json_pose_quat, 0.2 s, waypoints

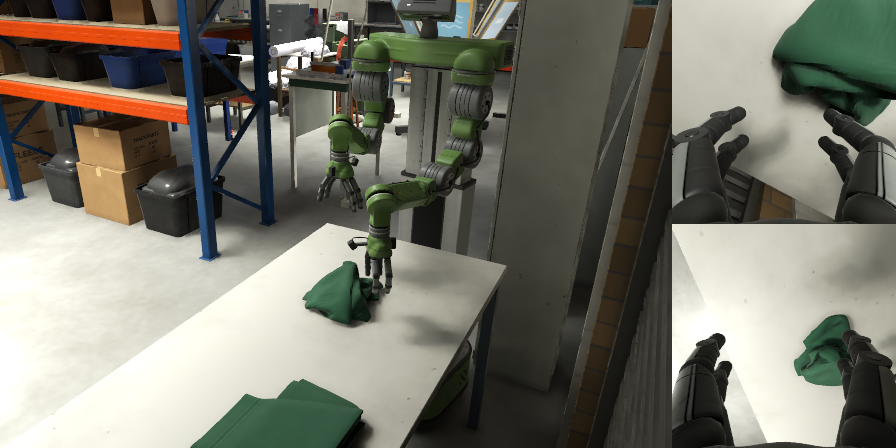R 375 -101 1016, 0 0 -100, 0 100 0, 126, tips 18 -74 147, 18 74 147, -18 74 147, -18 -74 147. L 565 194 901, 0 0 -100, -68 -73 0, 87, tips 18 52 146, 18 -51 147, -18 -51 147, -18 51 147. Base. Camera 1730 977 1702, -71 -57 -41, -63 78 1
{"right": {"position": [0.375, -0.101, 1.016], "rotation": [0.001, 0.000, -1.000, 0.000], "gripper": 0.126, "thumb": [0.018, -0.074, 0.147], "index": [0.018, 0.074, 0.147], "middle": [-0.018, 0.074, 0.147], "ring": [-0.018, -0.074, 0.147]}, "left": {"position": [0.565, 0.194, 0.901], "rotation": [0.001, -0.931, 0.364, 0.001], "gripper": 0.087, "thumb": [0.018, 0.052, 0.146], "index": [0.018, -0.051, 0.147], "middle": [-0.018, -0.051, 0.147], "ring": [-0.018, 0.051, 0.147]}, "base": [0.000, 0.000, 0.000]}

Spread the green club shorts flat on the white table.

{"left": {"position": [0.567, 0.186, 0.891], "rotation": [0.001, -0.875, 0.485, 0.002], "gripper": 0.071, "thumb": [0.018, 0.042, 0.146], "index": [0.018, -0.036, 0.147], "middle": [-0.018, -0.036, 0.147], "ring": [-0.018, 0.037, 0.147]}}
